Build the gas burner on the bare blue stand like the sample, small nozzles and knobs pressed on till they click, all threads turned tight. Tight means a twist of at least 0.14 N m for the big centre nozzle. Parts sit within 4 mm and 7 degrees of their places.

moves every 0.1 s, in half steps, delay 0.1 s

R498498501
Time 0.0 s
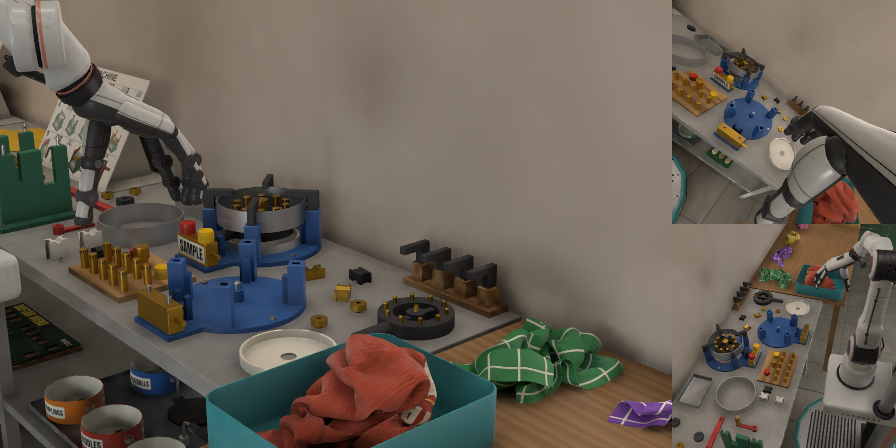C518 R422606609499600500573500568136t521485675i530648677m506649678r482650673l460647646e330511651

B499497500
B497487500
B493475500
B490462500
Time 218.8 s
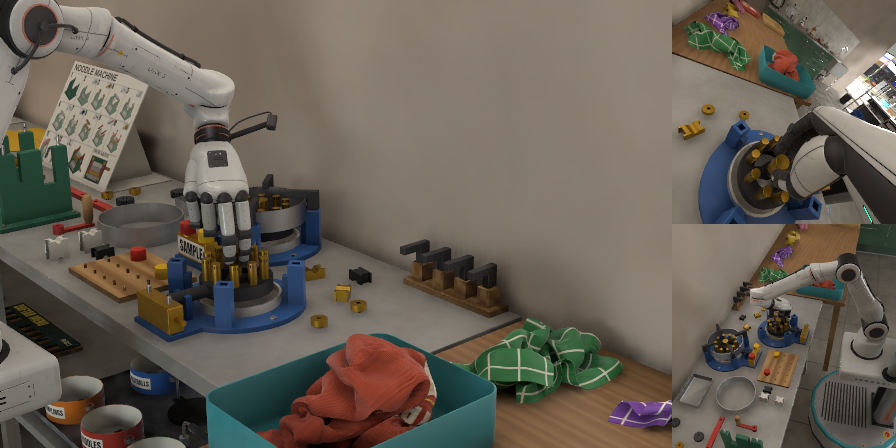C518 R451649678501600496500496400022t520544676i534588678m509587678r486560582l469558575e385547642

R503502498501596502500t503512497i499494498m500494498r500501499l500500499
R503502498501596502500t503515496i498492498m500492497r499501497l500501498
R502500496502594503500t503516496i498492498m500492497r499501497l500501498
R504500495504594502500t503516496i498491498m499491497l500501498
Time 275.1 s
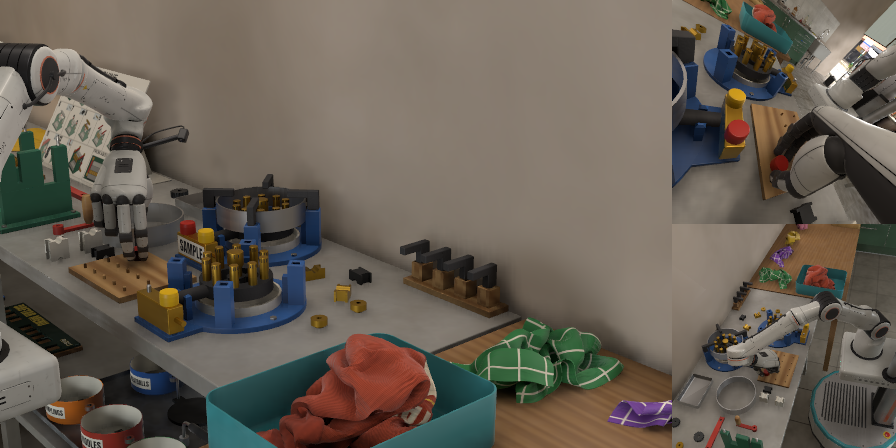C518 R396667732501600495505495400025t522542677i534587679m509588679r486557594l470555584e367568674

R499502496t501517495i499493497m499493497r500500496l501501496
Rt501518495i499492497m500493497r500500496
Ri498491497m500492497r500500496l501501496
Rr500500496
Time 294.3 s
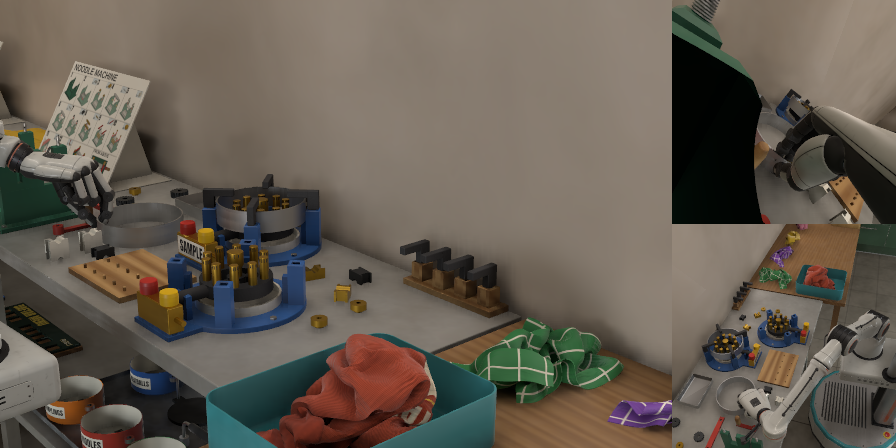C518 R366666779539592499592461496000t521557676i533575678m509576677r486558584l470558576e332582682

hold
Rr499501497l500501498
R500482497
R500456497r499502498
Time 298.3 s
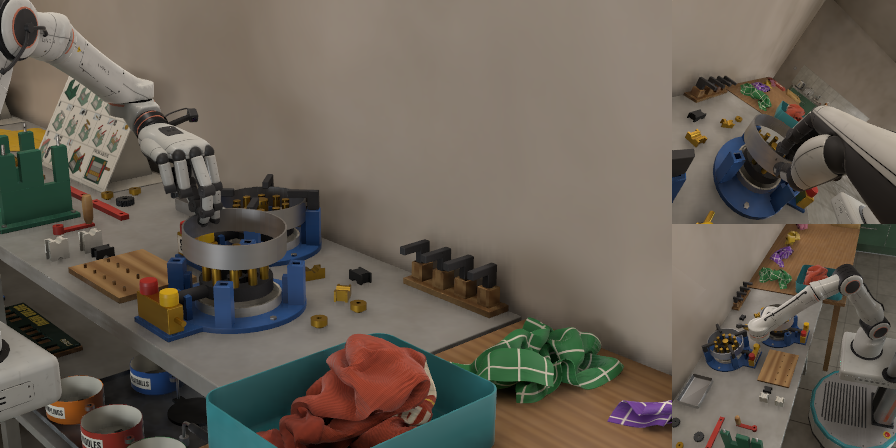C518 R436639697524592470556461427000t521557676i533575678m508577678r486561579l469559572e367546650

hold
R499498496499500498500
R499500496
hold
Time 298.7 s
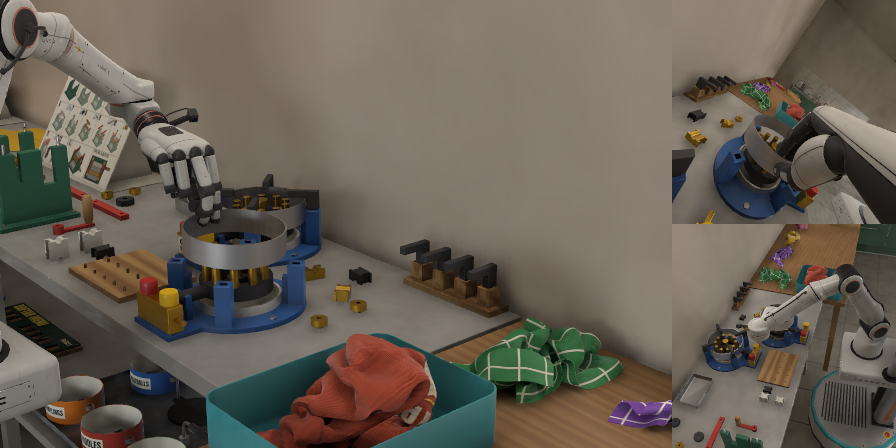C518 R436639696524592469556461427000t521557676i533575679m508577678r486561579l469559572e367546650

hold
hold
R503498500495500496500
R507498503490500492500
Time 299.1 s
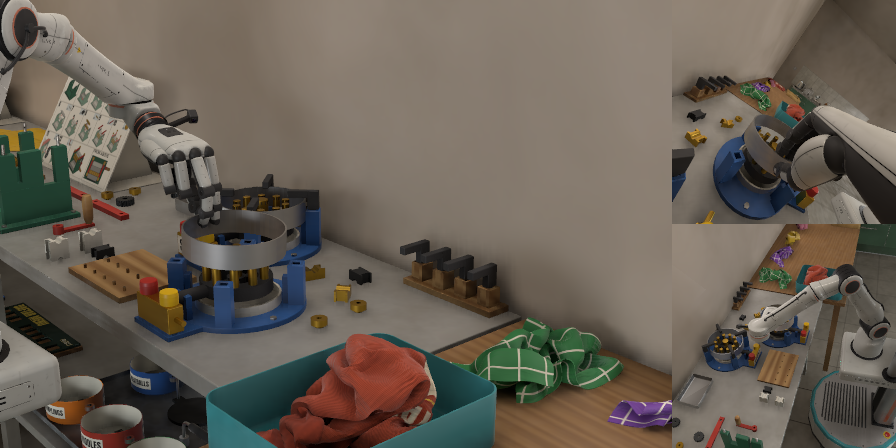C518 R436639696524592469556461427000t521556676i533575679m508576678r486561579l469559572e367546651

R512500504485500486500
R515502504484500484500
R512508504486500488500
R508514501491500491500
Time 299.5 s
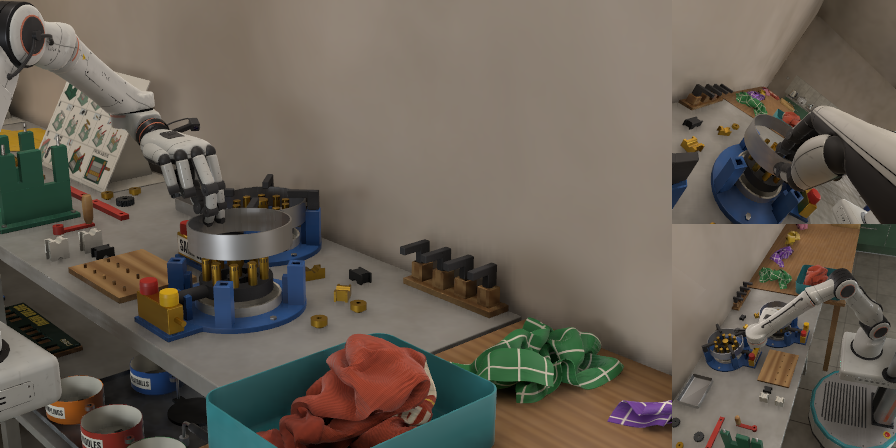C518 R439639697532586460552449432000t521556676i533575679m508577678r486561579l469559572e368551657

R507516495494500495500
R506516491
R503520493
R498520497
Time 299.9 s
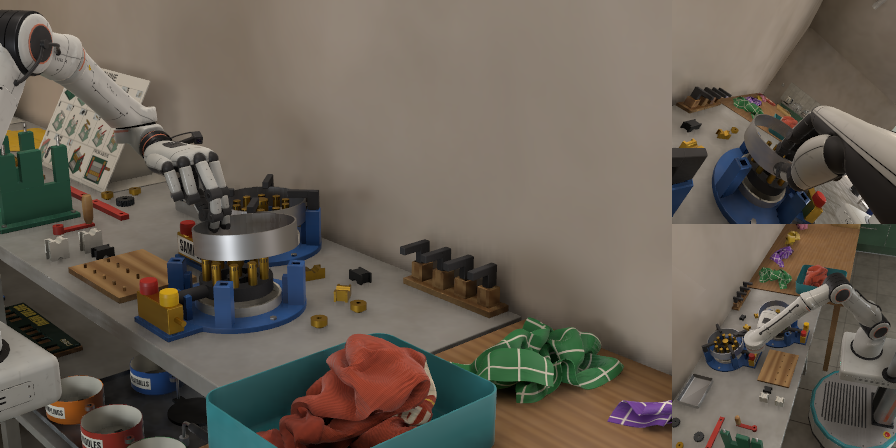C518 R441643697534584457551445434000t521556676i533575679m508576678r486561579l469559572e370554660

R493518497
R489514495
R487514492
R487512492
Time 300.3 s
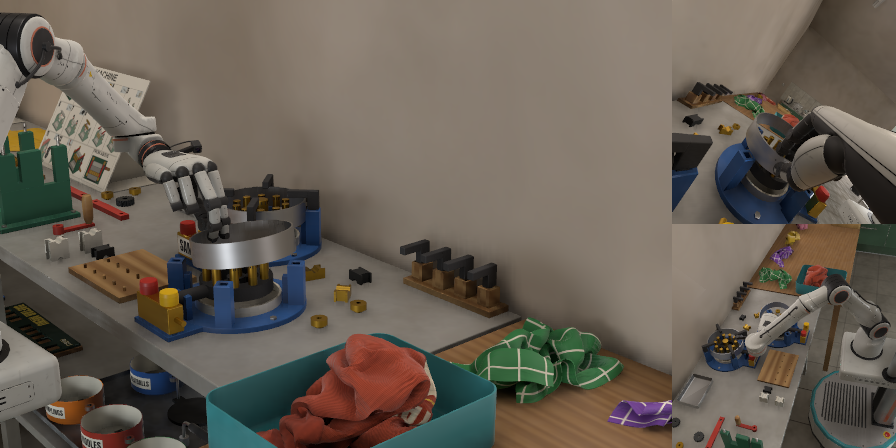C518 R439648696534584457551445434000t521557676i533575679m508576677r486561579l469559572e369555661

R485512493
R488510494
R494506495
R498500497
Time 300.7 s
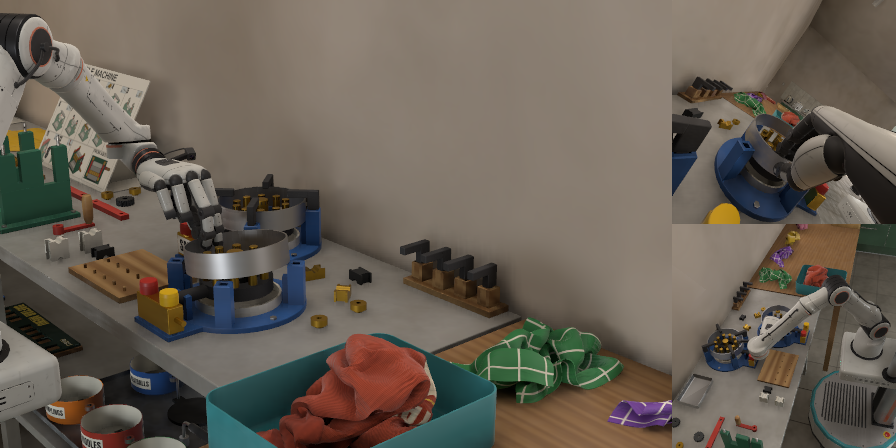C518 R437651695535584457551445434000t521557676i533575679m508576677r486561579l469559572e368555661

hold
hold
R500470497
R500442497
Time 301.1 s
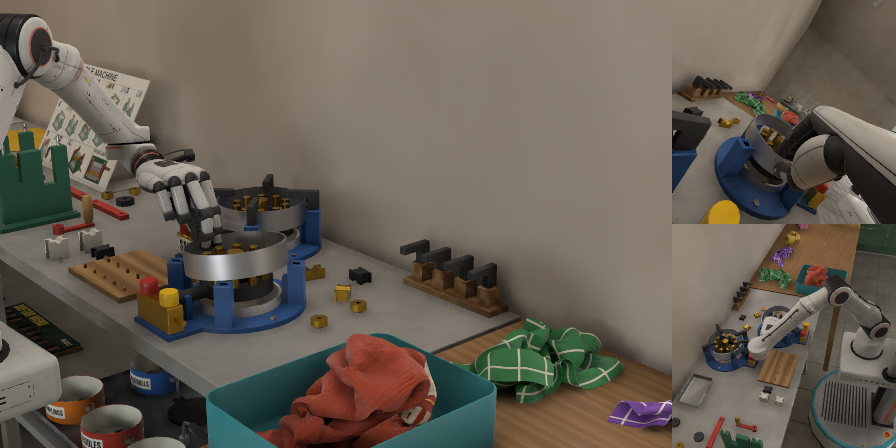C518 R436650695534584457551445434000t521556676i533575679m508576677r486561579l469559572e368554660

R498422497
R498416497
R500410497503500500500
R501416494505500504500
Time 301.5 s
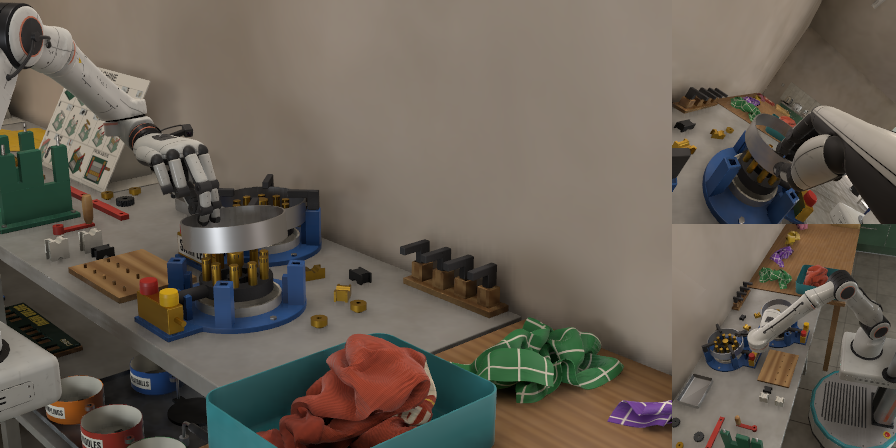C518 R436634696534584458551446433000t521557676i533575679m508576677r486561579l469559572e366547653

R501446492510502508500
R501490492514502510500
R503538493513500508500
R501568494508500504500
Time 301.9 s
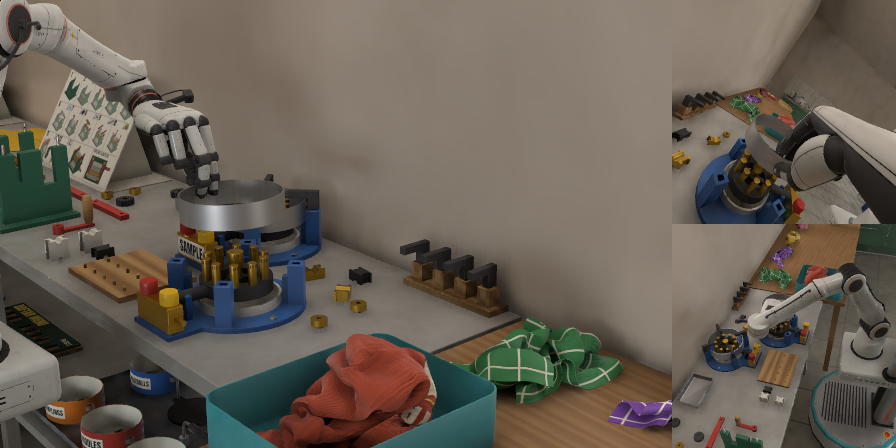C518 R436627695528590466554456428000t521557676i533575679m508576677r486561579l469559572e365544647

R499566496
R500544497
R499520498t503524491
R499506498
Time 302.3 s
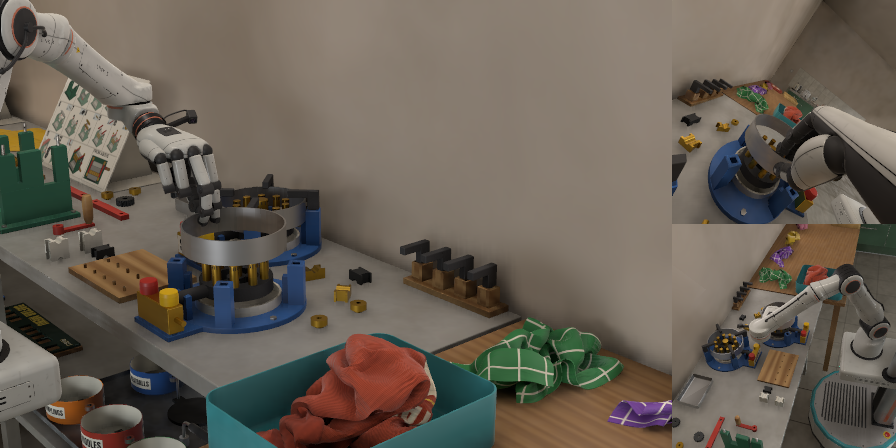C518 R436639695527591468554458427000t521557676i533575679m508576677r486561579l469559572e367546650

hold
R500498497
hold
hold
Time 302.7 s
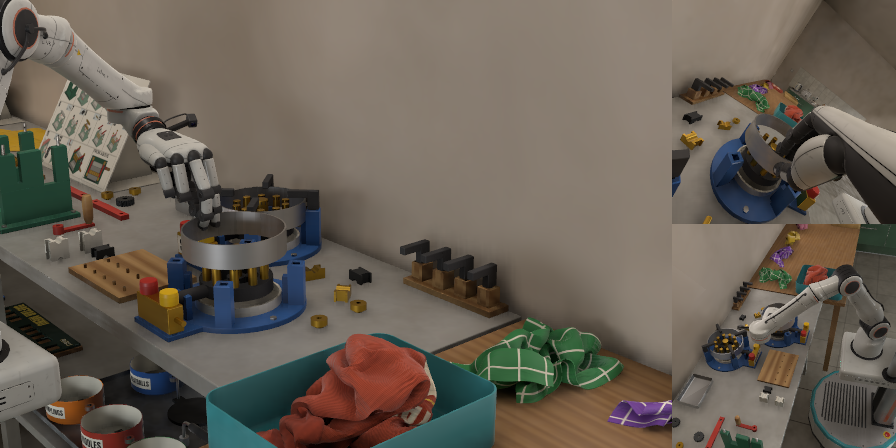C518 R436640695527591468555459427000t521556676i533575679m508576677r486561579l469559572e367546650

R503496500495500496500
R509496506490500492500
R514498512486500488500
R514502512484500487500
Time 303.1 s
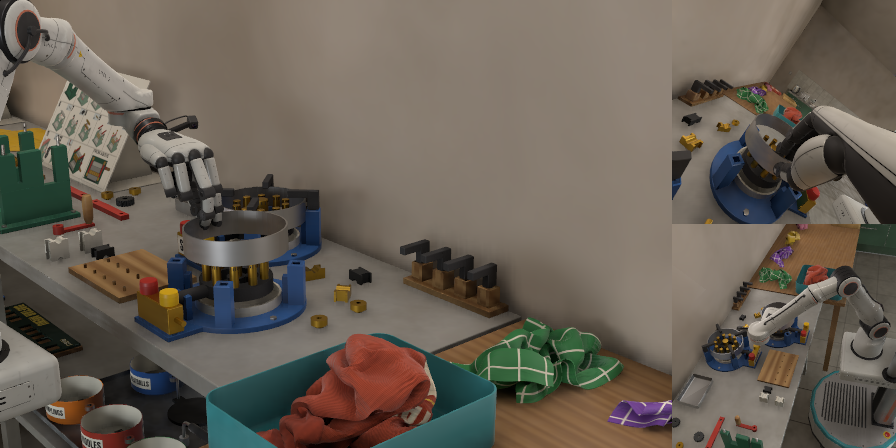C518 R438640696529589464553454429000t521556676i533575679m508576677r486561579l469559572e368549654

R509512506489500491500
R504522499
R503522493
R503520493
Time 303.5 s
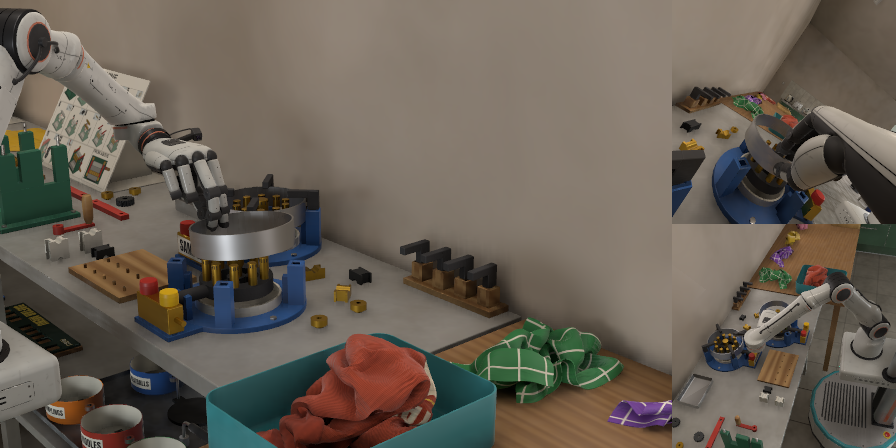C518 R440643697534585459551447432000t521556676i533575679m508576677r486561579l469559572e369553659

R498518494
R492516496
R488516494
R488514494
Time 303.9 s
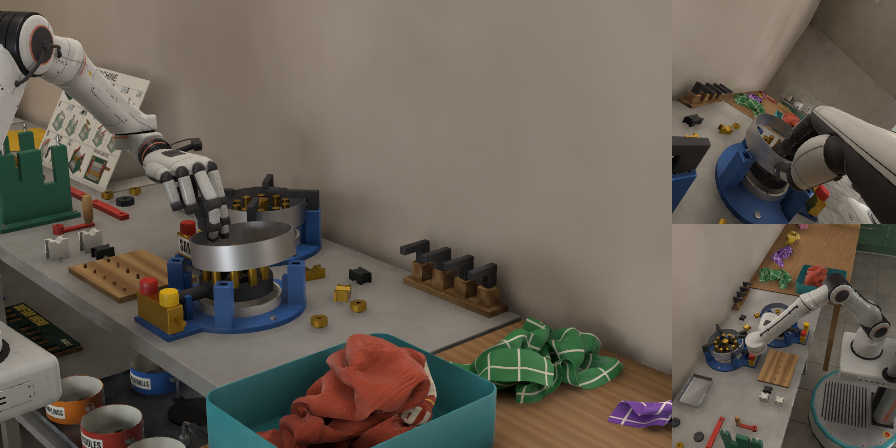C518 R439647696534585459550447432000t521556676i533575679m508576677r486561579l469559572e369554660

R488514494
R487512495
R491508494
hold
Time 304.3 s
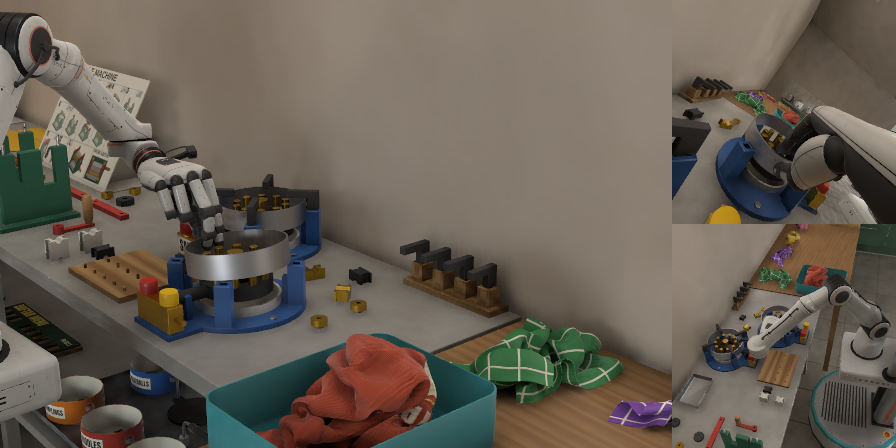C518 R437651696534585459551447432000t521556676i533575679m508576677r486561579l469559572e368554661

hold
hold
R499470498
R499442498
